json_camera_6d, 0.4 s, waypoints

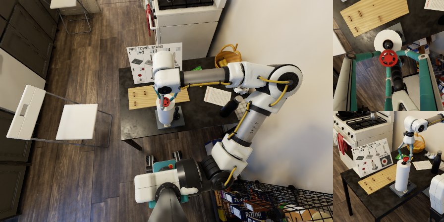R -10 -51 769, 0 37 93, 74 62 -25, 52, tips 0 -32 199, 28 16 199, -28 17 199. Camera 1074, 0 -37 -93
{"arm": {"position": [-0.010, -0.051, 0.769], "rotation": [0.670, -0.688, 0.278, 0.743, 0.621, -0.251], "gripper": 0.052, "thumb": [0.000, -0.032, 0.199], "index": [0.028, 0.016, 0.199], "middle": [-0.028, 0.017, 0.199]}}

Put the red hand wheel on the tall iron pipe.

{"arm": {"position": [-0.005, -0.075, 0.783], "rotation": [0.670, -0.688, 0.278, 0.743, 0.621, -0.251], "gripper": 0.037, "thumb": [0.000, -0.016, 0.195], "index": [0.008, 0.004, 0.193], "middle": [-0.007, 0.004, 0.193]}}
